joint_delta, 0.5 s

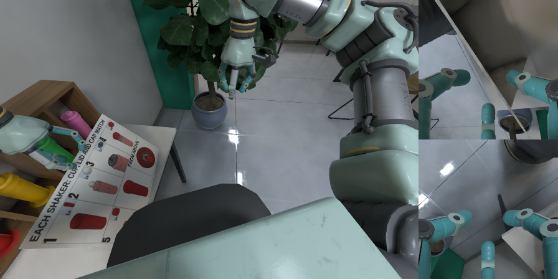R joints 109 40 -84 100 156 -133 22, 473 -201 1176, 0 0 -100, 0 100 0, 43, tips 0 -30 147, 25 15 146, -26 15 147. L joints 122 67 -117 114 142 -96 -31, 409 321 1080, -2 -23 -97, 20 95 -23, 49, tips 0 33 147, 28 -17 146, -28 -16 146. Torso joints 411. Base. Head -15 52. Camera 98 -18 1439, 59 -16 -79, -26 -97 0

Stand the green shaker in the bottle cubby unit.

R500500500500500500500501t500500500i500500500m500500499 L457497503528445552504501t500500500i500500500m500500500 B500500500
